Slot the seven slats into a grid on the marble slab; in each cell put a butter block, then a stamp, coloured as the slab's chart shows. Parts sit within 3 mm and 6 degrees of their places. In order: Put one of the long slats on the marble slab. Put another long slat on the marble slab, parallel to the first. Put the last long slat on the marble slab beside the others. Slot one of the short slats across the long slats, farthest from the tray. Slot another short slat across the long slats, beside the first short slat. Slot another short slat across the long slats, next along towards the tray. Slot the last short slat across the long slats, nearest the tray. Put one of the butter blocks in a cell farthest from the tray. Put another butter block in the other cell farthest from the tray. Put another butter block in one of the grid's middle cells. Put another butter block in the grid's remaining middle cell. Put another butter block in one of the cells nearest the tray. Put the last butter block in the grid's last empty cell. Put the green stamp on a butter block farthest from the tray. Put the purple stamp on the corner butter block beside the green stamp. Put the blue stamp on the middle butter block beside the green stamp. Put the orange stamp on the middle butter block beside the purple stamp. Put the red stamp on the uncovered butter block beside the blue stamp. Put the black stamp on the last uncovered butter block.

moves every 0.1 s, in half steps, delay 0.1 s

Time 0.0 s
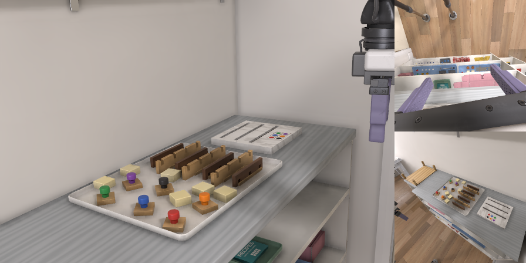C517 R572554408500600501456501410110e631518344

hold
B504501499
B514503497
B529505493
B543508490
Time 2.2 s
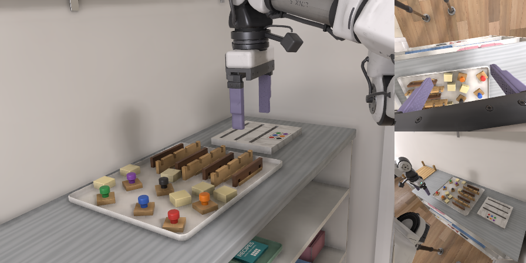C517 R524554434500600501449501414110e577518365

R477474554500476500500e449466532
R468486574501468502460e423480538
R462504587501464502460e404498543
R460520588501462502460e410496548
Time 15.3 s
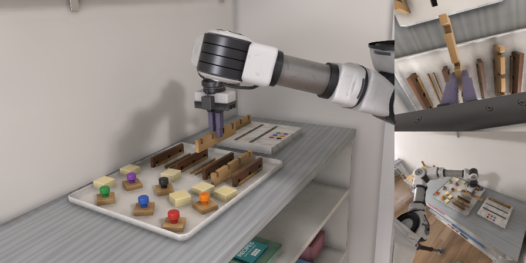C517 R512592532502600498581497442009e512523444

R556498595497500499500
R558498594
R558498594499500498500
R558502594499500498500
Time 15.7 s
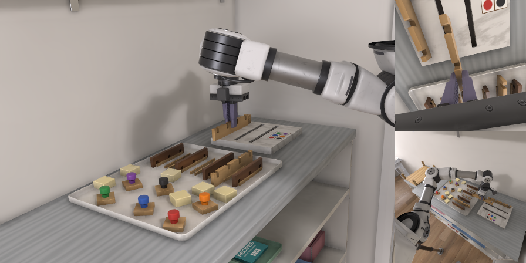C517 R524592552503600495581495442009e514524465

R557508592498500497500
R551516583
R543524570499500498500
R527526547
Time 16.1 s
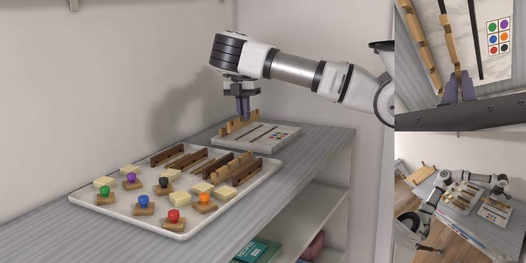C517 R536593571505600493581492442009e520527486

R514526527
R505516511
hold
hold
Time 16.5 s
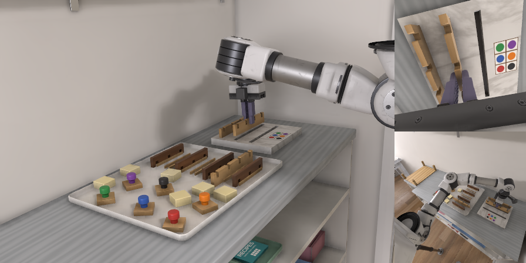C517 R540598578505600493581492442009e523531493

hold
R499506498
R502512499
R500512500
R500508500
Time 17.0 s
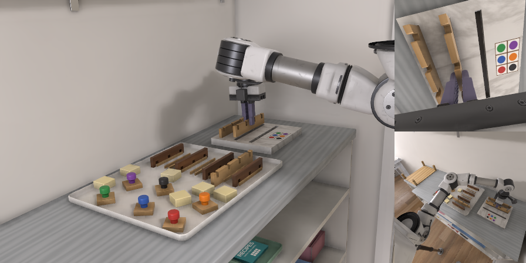C517 R540600578505600493581492442009e523531493

R498506501
R499504503
R499504503502500503500
R501506502504500507500
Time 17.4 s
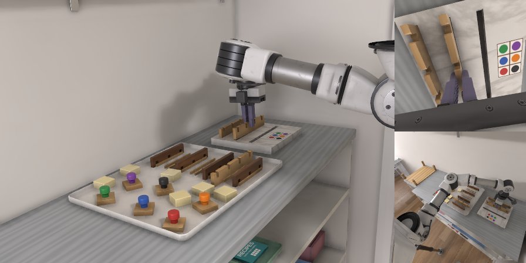C517 R540601578505600493581492442009e523532493

R500506500507500507500
R502506499509500506500
R500506500507500503500
R499504498
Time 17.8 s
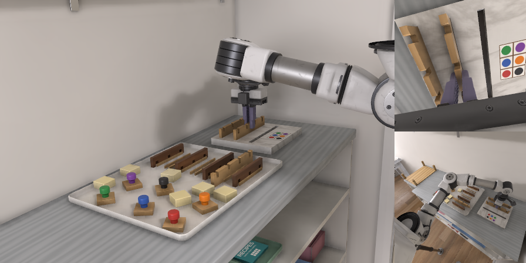C517 R540602578500600498581498441009e522531492

R499504498
hold
hold
R500504500500500500518
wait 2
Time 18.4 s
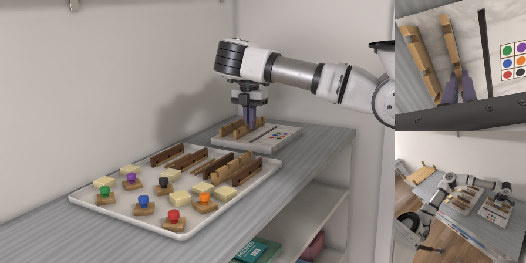C517 R540603578500600499581500441009e522531491

hold
hold
hold
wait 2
R499480498
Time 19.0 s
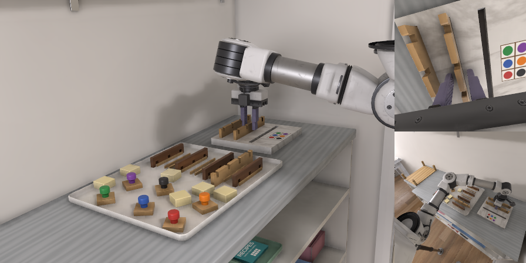C517 R540603578500600499581499441027e522531491

R499460491
R492452465
R483458435
R475470410
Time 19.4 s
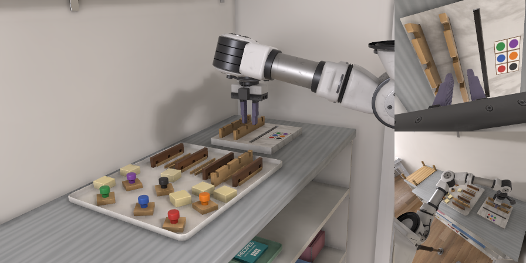C517 R540597575500600499581500441027e521528488

R472480397e473468399
R471490391
R471496391
R471498391
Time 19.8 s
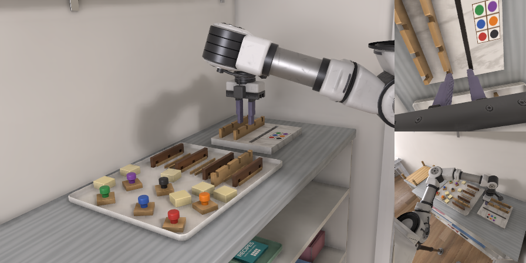C517 R534592555500600500581500441027e515521467

R469498390
R471498389
R472500390
R471502391
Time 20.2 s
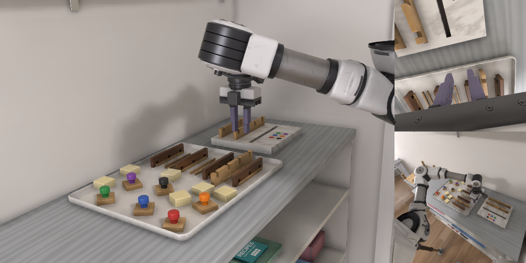C517 R528591532500600500581500441027e514519443

R471508391
R474516401
R477524418
R484528444497500499500
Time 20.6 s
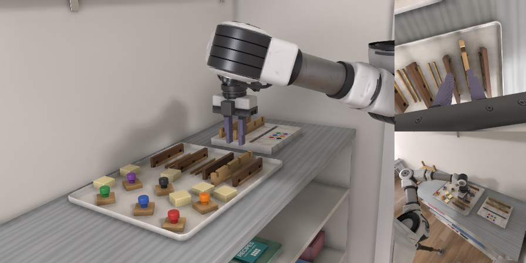C517 R522592510501600501581500441027e518520420

R490528469
R495518489
hold
hold
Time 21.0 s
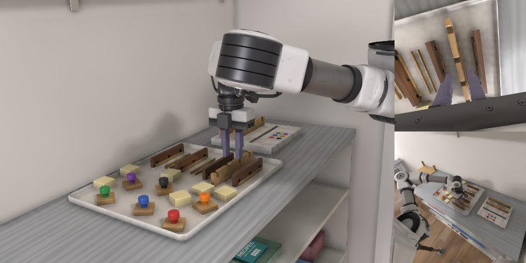C517 R520597502501600500581499441027e520522413

hold
R500516500
R500530500
R500534500
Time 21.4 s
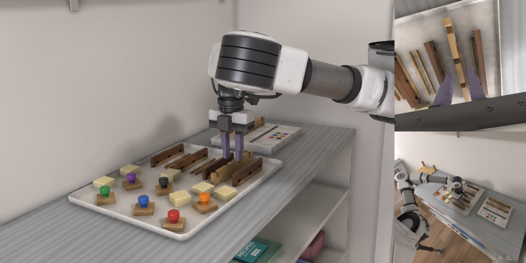C517 R520600502501600500581499441027e519523413

R500528500500500500473
R500518500
R500510500
hold
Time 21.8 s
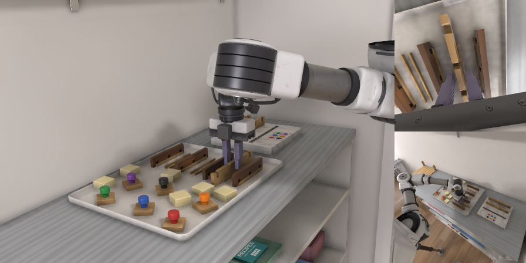C517 R520605502501600500581499441014e518526414

hold
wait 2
R500478500
R502456503
R511446521
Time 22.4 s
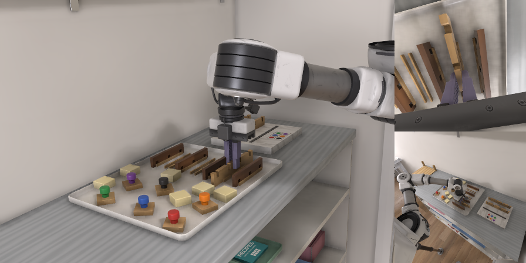C517 R520603502501600500581499441009e518525414

R521450546
R534462573497500499500
R541474592496500498500
R546486601e468522609
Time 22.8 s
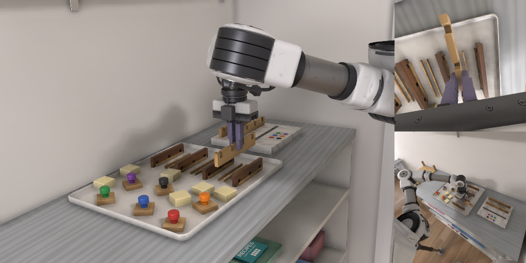C517 R524593510501600499581498442009e517520422

R546494601499500498500e474534610
R546498601499500498500
R546498601497500499500
R547496603499500498500
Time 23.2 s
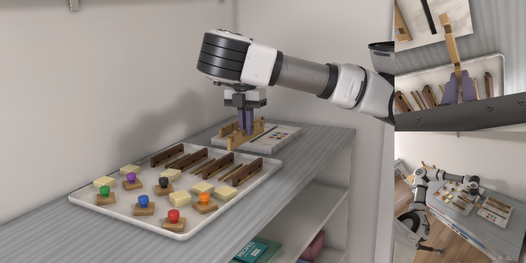C517 R533591531503600496581496441009e512523446

R547498603499500498500
R546502601499500498500
R547506598499500498500
R541516590499500498500
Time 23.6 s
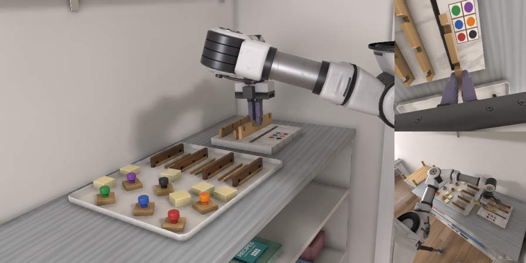C517 R543591553504600494581493442009e515524470

R536524577499500498500
R523528552
R511526529
R503516512
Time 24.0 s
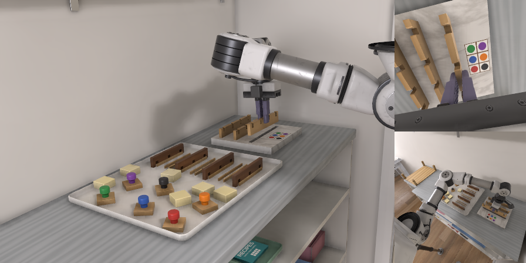C517 R551596569505600492581492442009e521528487

R501506502
hold
hold
R499506498
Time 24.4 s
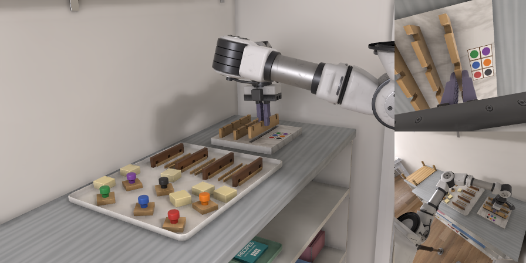C517 R551598570505600493581492442009e521529488

R499512498
R499512498
R500508500
R499506503
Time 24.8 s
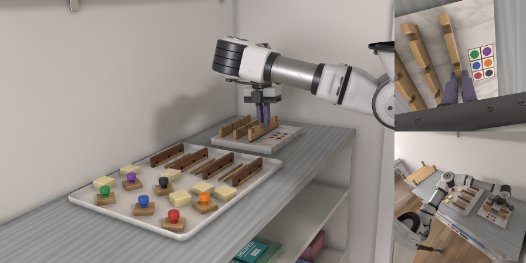C517 R551600570505600493581492442009e521530488

R499504503
R499506503502500503500
R501506502504500507500
R503506501506500506500
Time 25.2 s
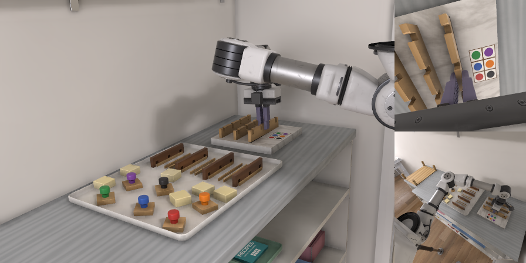C517 R551601570504600493581493442009e521531489

R502506499508500505500
R501506497507500503500
R501504497503500501500
hold
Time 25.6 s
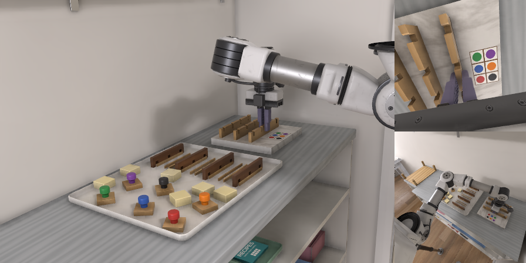C517 R551602570500600498581499442009e520530487

hold
R500502500500500500518
hold
hold
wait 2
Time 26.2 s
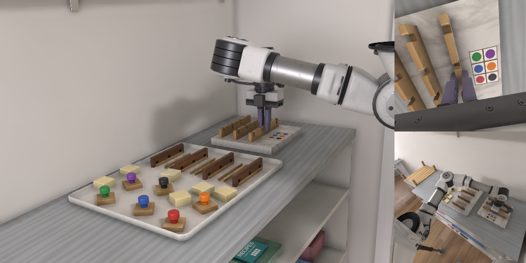C517 R551602570500600499581499441015e520530487

hold
R500500500
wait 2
R498480497
R490460492
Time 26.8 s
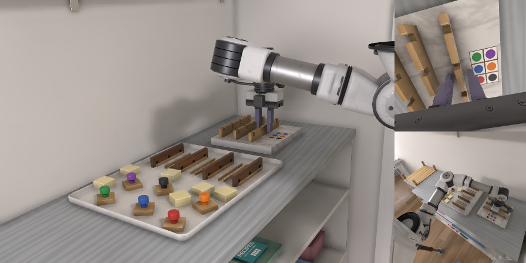C517 R551602570500600499581499441027e520530487

R468452475
R444460455
R423472440
R413482431
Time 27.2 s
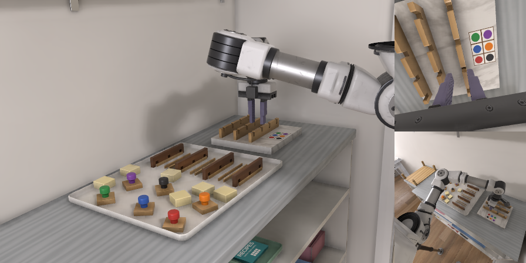C517 R543593563500600499581499441027e518526480

R411492428
R409496429
R409496429
R409498429
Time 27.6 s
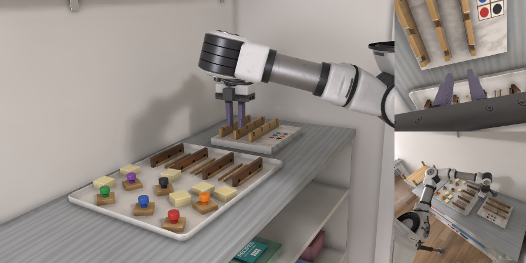C517 R524591549501600499581499441027e513525462

R411502428
R412506430500500500500
R418514436
R429522445500500500500
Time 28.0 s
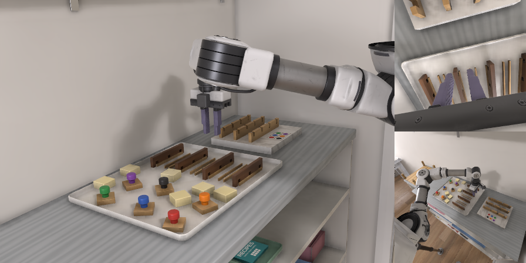C517 R505592534501600500581499441027e511526446

R452528464
R474528481
R489516493
hold
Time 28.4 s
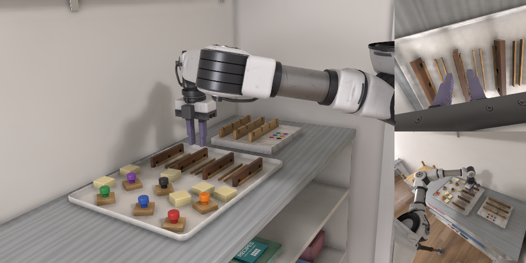C517 R497598527501600500581499441027e511530439

hold
hold
R500518500
R500536500
R500542500
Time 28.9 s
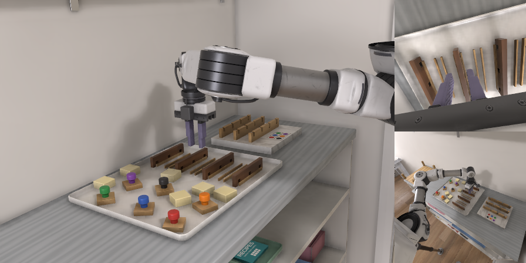C517 R496599527501600500581499441027e511530438

R500532500500500500473
R500520500
R500510500
R500504500
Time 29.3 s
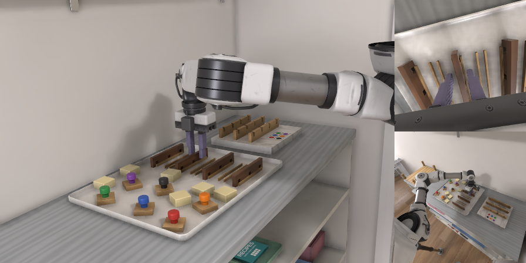C517 R496606527501600499581499441027e510534439

hold
hold
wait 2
R500478500
R504456502500498500500
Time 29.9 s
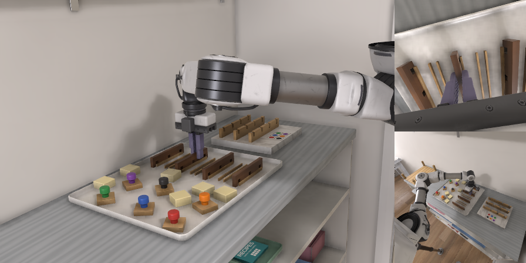C517 R496606527501600499581499441009e510534439

R514446519500488500500
R528450537500476500500
R537462552500468500500
R541474559498464501500
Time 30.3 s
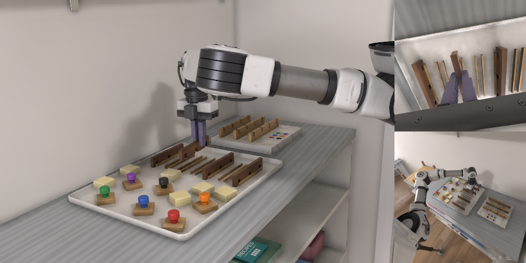C517 R499596531501600500586499448009e511529442

R543484563500462500500
R543488563500462500500
R543490563500460500500
R546490563500460500500
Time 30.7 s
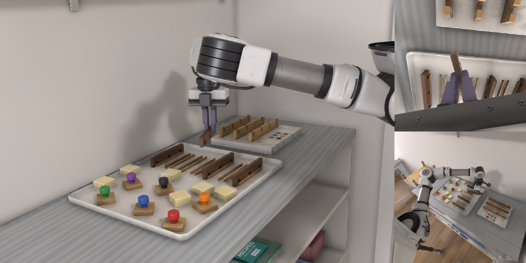C517 R508592543501600499596499473009e512525454

R543490563503462501500
R543490563503462501500
R543490563500460500500
R545490562500460500500
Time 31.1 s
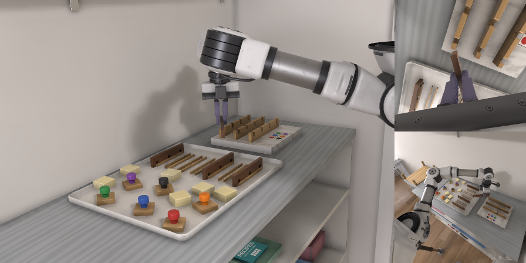C517 R517590556501600499600499502009e514523467

R545490562500462500500
R545490562500462500500
R543490563500462500500
R543490563500460500500
